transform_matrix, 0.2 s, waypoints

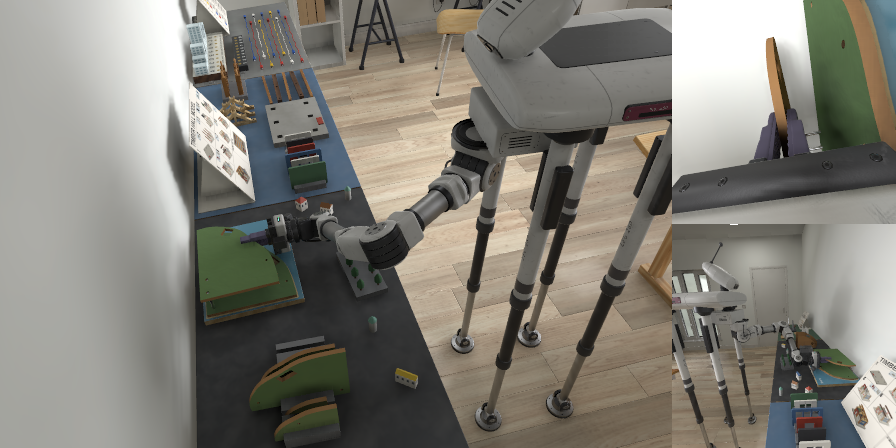R 874 -25 94, 99 13 -2, -2 -1 -100, 10. Base. Camera 637 1021 1084, -2 -74 -68, -99 10 -8
matrix: 0.125 -0.020 0.992 0.874 -0.992 -0.012 0.125 -0.025 0.010 -1.000 -0.021 0.094; gripper: 0.010
base: 0.000 0.000 0.000

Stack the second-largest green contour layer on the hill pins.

matrix: 0.130 -0.045 0.990 0.873 -0.991 -0.034 0.129 -0.025 0.028 -0.998 -0.049 0.088; gripper: 0.000
